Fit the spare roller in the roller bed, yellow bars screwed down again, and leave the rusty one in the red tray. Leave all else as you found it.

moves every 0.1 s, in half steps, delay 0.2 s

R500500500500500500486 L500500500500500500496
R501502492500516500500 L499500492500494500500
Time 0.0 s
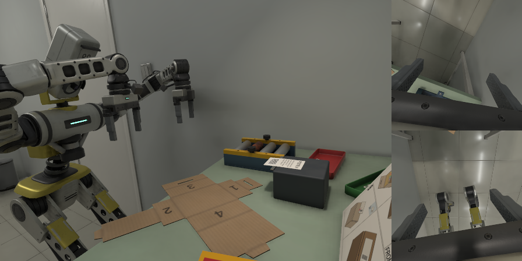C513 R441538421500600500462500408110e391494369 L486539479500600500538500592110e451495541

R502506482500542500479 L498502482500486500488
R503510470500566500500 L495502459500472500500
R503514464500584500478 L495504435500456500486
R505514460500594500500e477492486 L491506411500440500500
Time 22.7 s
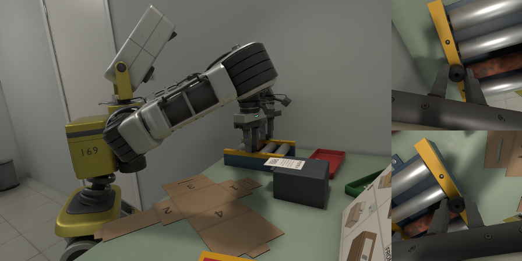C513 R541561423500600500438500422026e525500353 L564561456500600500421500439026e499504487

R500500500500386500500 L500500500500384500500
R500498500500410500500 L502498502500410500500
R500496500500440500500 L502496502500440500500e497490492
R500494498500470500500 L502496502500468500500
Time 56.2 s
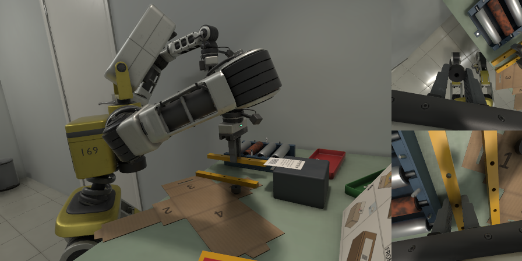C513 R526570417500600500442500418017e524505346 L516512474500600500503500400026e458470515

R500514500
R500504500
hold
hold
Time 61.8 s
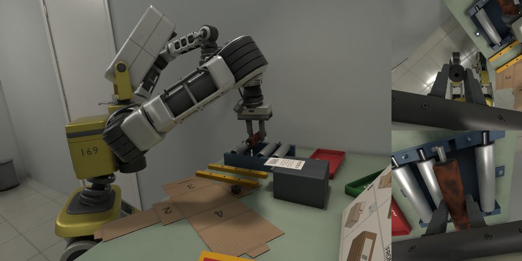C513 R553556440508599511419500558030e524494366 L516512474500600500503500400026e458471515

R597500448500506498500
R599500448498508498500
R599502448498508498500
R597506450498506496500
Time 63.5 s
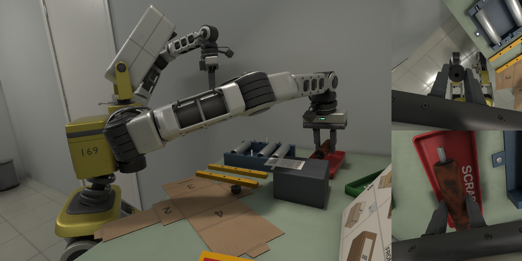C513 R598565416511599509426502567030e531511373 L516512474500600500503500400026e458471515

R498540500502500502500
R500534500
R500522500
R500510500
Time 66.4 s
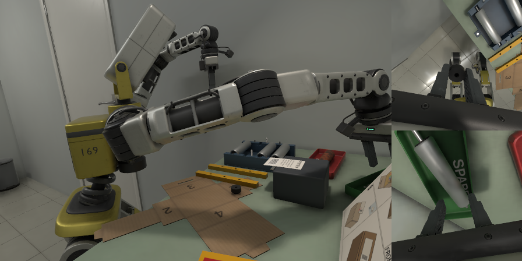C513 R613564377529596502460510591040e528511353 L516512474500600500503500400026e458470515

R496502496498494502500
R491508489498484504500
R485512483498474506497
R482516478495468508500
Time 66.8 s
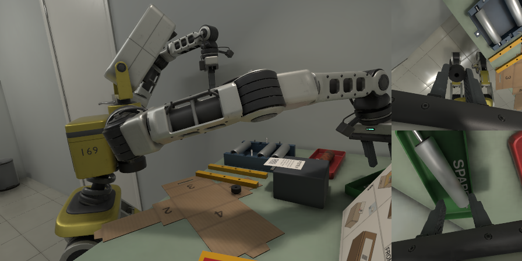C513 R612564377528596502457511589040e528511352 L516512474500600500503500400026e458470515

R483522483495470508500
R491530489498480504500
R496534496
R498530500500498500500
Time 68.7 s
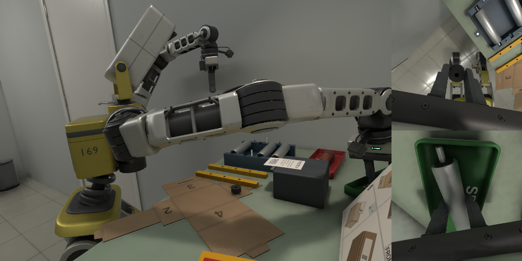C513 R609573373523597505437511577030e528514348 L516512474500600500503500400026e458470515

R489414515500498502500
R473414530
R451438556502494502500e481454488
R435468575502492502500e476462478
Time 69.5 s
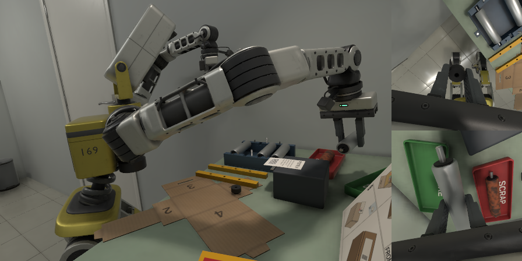C513 R593550391521597508431509572030e522500345 L516512474500600500503500400026e458470515

R424500588504490502500
R424500588504492502500
R425498586502492504500
R427498586502490504500e501480536
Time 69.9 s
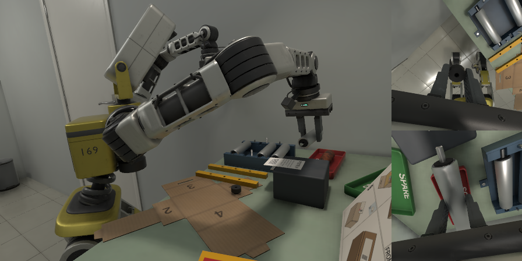C513 R577551410518598512426505567030e521496348 L516512474500600500503500400026e458470515

R427500586504490504500e501480540
R425502584504490502500e502482542
R427510582504490502500e504488547
R433522577502492502500
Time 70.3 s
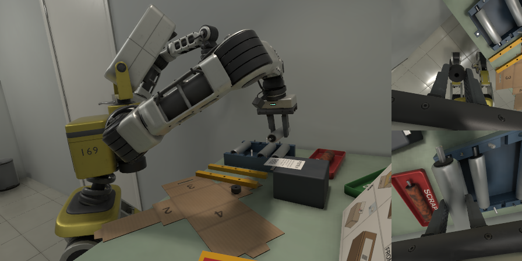C513 R561551428514598514422502562030e522492356 L516512474500600500503500400026e458470515

R453542556502494502500
R473554532502496502500
R489550511
R498534502
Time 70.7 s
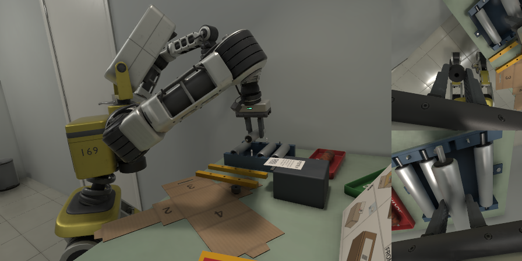C513 R548557442512598516419501558030e524493365 L516512474500600500503500400026e458471515

R500518500
hold
hold
hold
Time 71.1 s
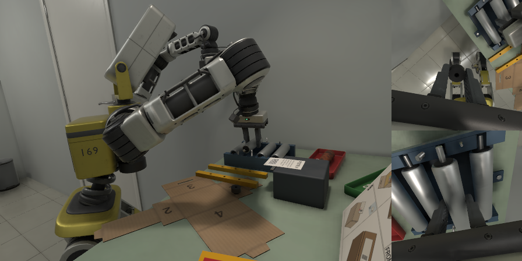C513 R547564443512598517418500558030e525495365 L516512474500600500503500400026e458471515

R500500500
R500504500
R500510500
R500512500
R500512500
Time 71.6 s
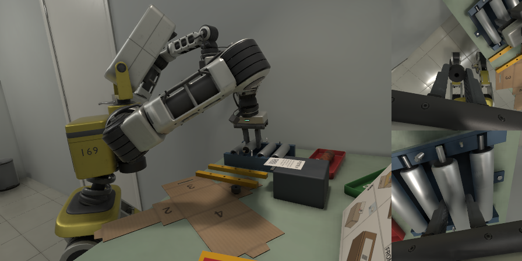C513 R548565443512598517418500558030e525496365 L516512474500600500503500400026e458471515

R500510500
R500510500
R500510500
R500512500
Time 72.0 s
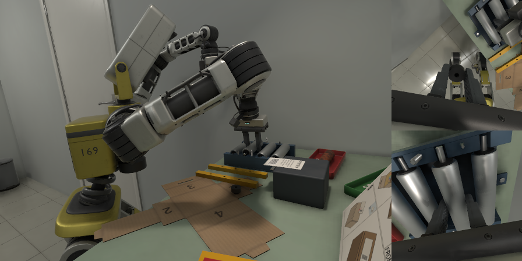C513 R548567443512598517418500558030e525496365 L516512474500600500503500400026e458471515

R500510500
hold
hold
hold
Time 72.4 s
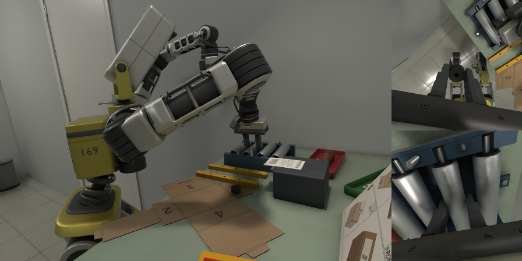C513 R548570443512598517418500558030e526497366 L516512474500600500503500400026e458471515

R500500498500500500510
R500500498500500500508
hold
hold
R500496500
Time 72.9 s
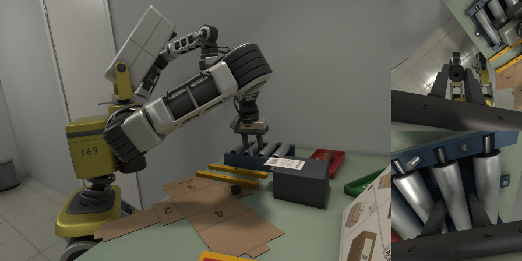C513 R548570443512598517418500558038e526497365 L516512474500600500503500400026e458471515

R500484500
R500466500500498500500
R496450498498494500500
R489444489496478500497
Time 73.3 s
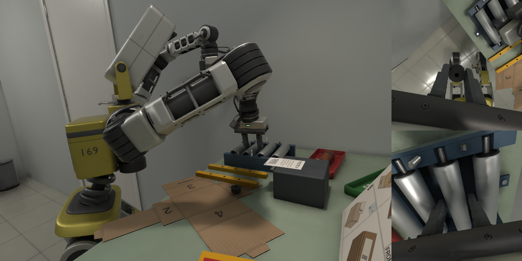C513 R548567443512598517418500558038e525496365 L516512474500600500503500400026e458471515

R474452472492450499500e489486469
R462468457488424499497e491494459
R456484448486412499500e494504455
R454494446486406499500e496512457
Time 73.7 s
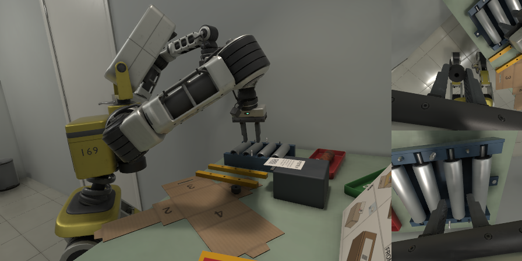C513 R544557439508598515406503534033e523493359 L516512474500600500503500400026e458470515

R454500446486404499500e495514459
R454506446486404497496e497514464
R454516446486406497500e499518468
R460532450486416499500e500520472
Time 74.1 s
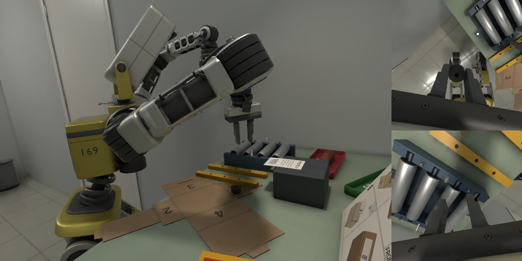C513 R534555427501600509406504466029e522496350 L516512474500600500503500400026e458470515

R471552463490436499500e504524482
R484558479494460499500
R493548491496482500500
R498530498
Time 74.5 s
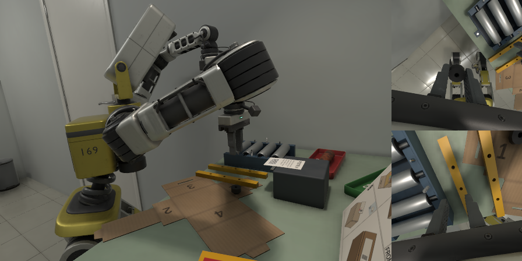C513 R527562419500600501436501423029e522500346 L516512474500600500503500400026e458470515

R498514500500500502500
hold
hold
R500506500
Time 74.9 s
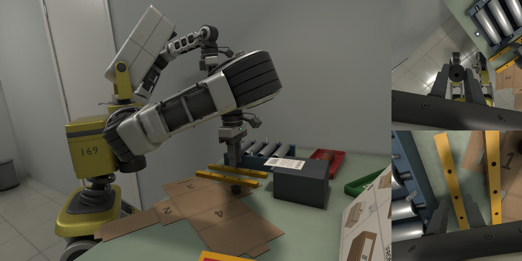C513 R526569417500600500442500418029e524503346 L516512474500600500503500400026e458470515

R500514500
R500524500
R500528500
R500522500
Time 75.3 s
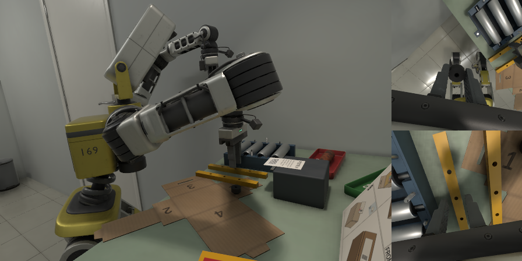C513 R526571417500600500442500418029e524504346 L516512474500600500503500400026e458470515

R500514500
R500508500
R500506500
hold
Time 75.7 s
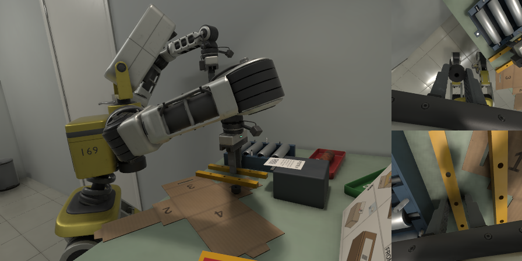C513 R526576417499600500442500418029e525506347 L516512474500600500503500400026e458470515

hold
R500500500500500500483
hold
hold
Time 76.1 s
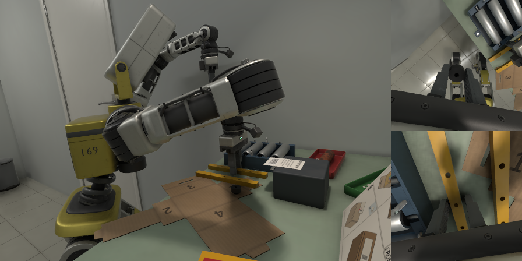C513 R526576417500600500442500418026e525506347 L516512474500600500503500400026e458470515

hold
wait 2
R500488500
R500472500
R502452500
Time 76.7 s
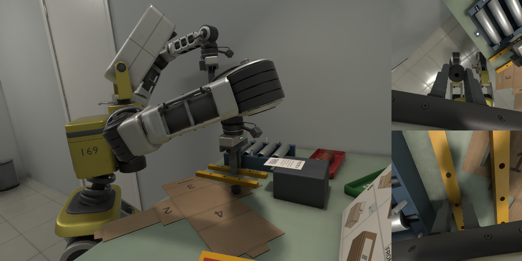C513 R526575417499600500442500418017e525506346 L516512474500600500503500400026e458470515

R502436502e486468497
R507424507
R515424517
R537438537
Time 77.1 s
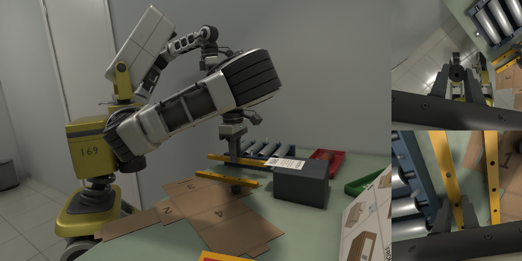C513 R527562418500600500442500418017e522500346 L516512474500600500503500400026e458471515

R559458559
R572480570
R576494575e519502588
R576500577e515506590
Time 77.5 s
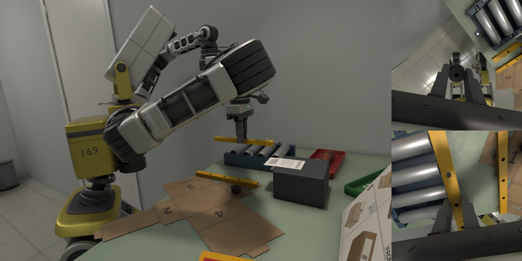C513 R538553429499600500442499418017e525498358 L516512474500600500503500400026e458471515

R576502577e510514593
R576506575e504520597
R572508570
R559516559
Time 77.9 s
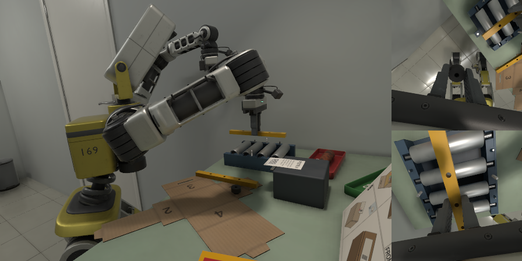C513 R554553445499600500442499418017e527500379 L516512474500600500503500400026e458471515

R544524544
R528524524
R513518509
R504510500
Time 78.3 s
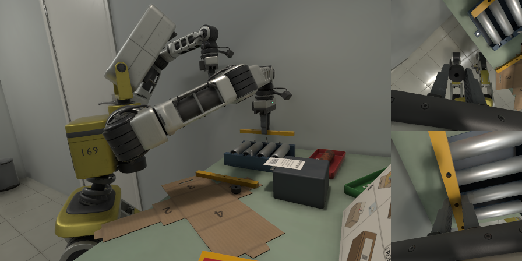C513 R563556455499600500442499418017e526506394 L516512474500600500503500400026e458471515

hold
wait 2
R500502500
R500506502
R498510502
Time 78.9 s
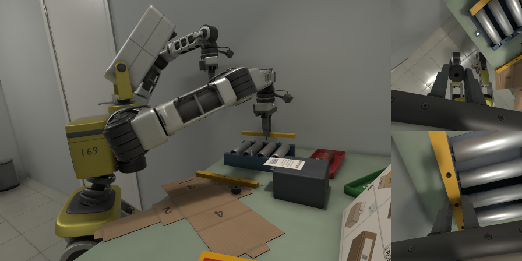C513 R564558455500600500442500418017e526507394 L516512474500600500503500400026e458471515

R498512500
R500512500
R500510500
R500510502
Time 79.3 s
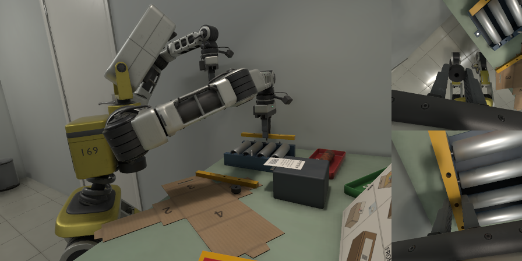C513 R564560455500600500442500418017e527508393 L516512474500600500503500400026e458471515

R500512500
R500512500
R500510500
R500510500
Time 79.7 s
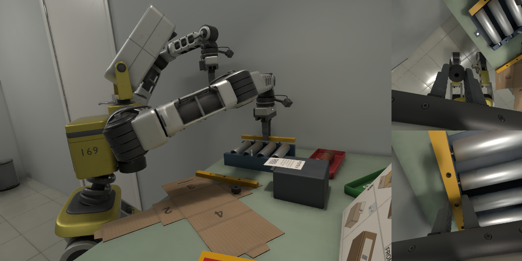C513 R564563456500600500442500418017e527509393 L516512474500600500503500400026e458471515

R500512500
hold
hold
R500500500500500500512
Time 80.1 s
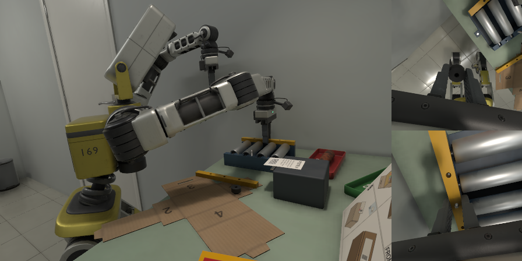C513 R564565456500600500442500418017e527510393 L516512474500600500503500400026e458471515

hold
hold
R500490500
R498478500
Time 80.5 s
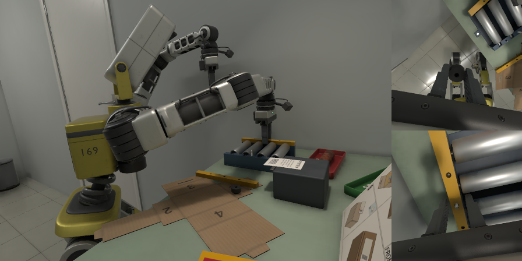C513 R564565456500600500442500418029e527510393 L516512474500600500503500400026e458471515

R495466494
R487460485
R467464465
R447476443
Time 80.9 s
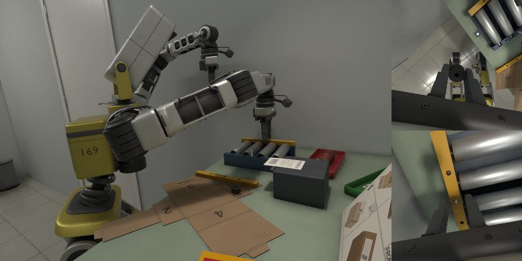C513 R563560455500600500442500418029e527506391 L516512474500600500503500400026e458471515

R434488428
R430496426e496474401
R428500424e490478407
R428500422e486484408
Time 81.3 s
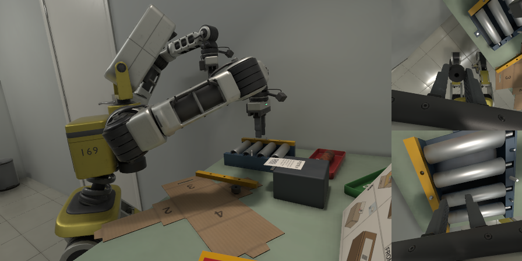C513 R551555442500600500442500418029e527500371 L516512474500600500503500400026e458471515

R426502422
R426500422
R426500422
R426502422
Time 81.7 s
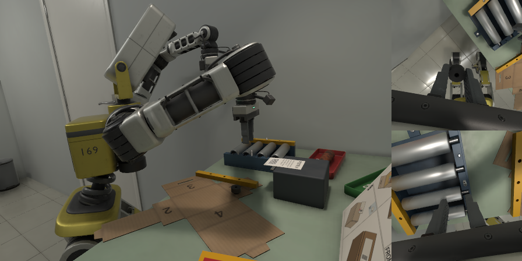C513 R536555426500600500442500418029e524498352 L516512474500600500503500400026e458470515

R428514424e466506425
R436526430
R452542450
R472554470
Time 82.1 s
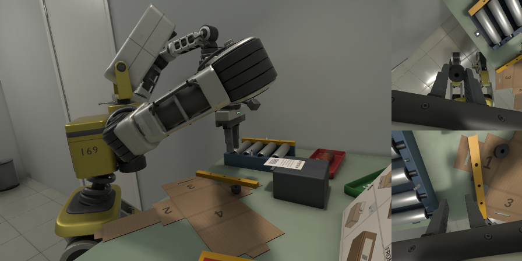C513 R520557409500600500442500418029e517499335 L516512474500600500503500400026e458470515

R487550487
R494536496500500500500
R498520500
hold
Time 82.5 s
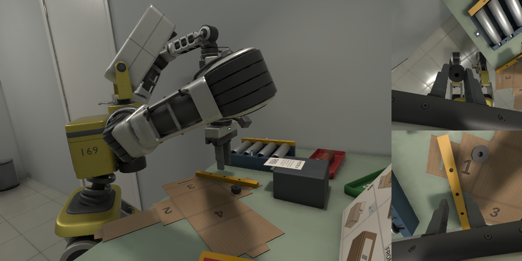C513 R515567404500600500442500418029e517504332 L516512474500600500503500400026e458470515

hold
hold
R500506500
R500514500
R500524500
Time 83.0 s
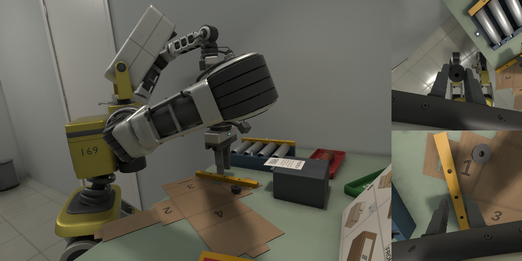C513 R515569403500600500442500418029e517505332 L516512474500600500503500400026e458470515

R502528500
R500524500e504502504
R500514500
R500508500
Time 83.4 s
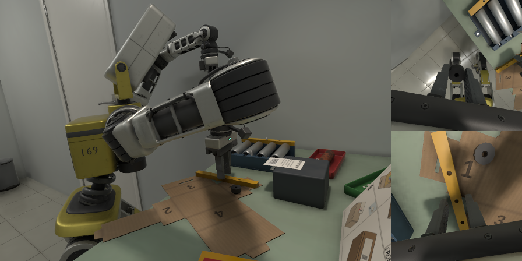C513 R515573403500600500442500418029e518507332 L516512474500600500503500400026e458470515

hold
R500502500
R500500500500500500483
hold
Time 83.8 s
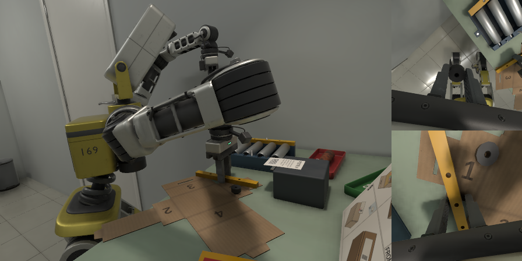C513 R515575403500600500442500418029e518507332 L516512474500600500503500400026e458470515

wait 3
R500500500500500500494
hold
hold
R500488500
R500472500
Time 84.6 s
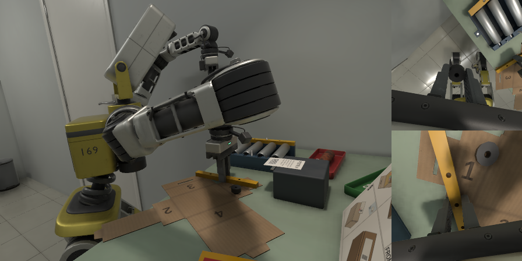C513 R515576403500600500442500418017e518507332 L516512474500600500503500400026e458470515

R500450500
R502434500
R509424507
R523424518
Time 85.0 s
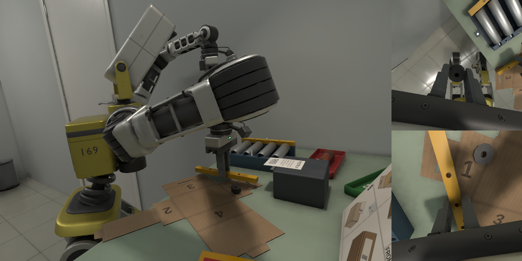C513 R515568403500600500442500418017e516504331 L516512474500600500503500400026e458470515

R549442536e511470539
R572464552e521476556
R581486561e529488567
R579500559
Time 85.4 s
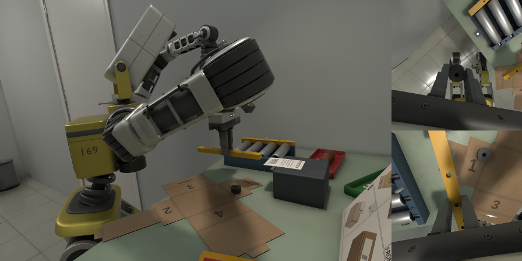C513 R522554409499600500442500418017e518498339 L516512474500600500503500400026e458470515

R568514550
R553524539
R532524523
R513518509
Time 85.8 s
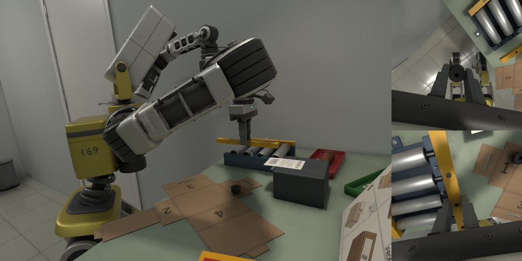C513 R537554420499600500442499418017e523498349 L516512474500600500503500400026e458471515

hold
R500504500
hold
hold
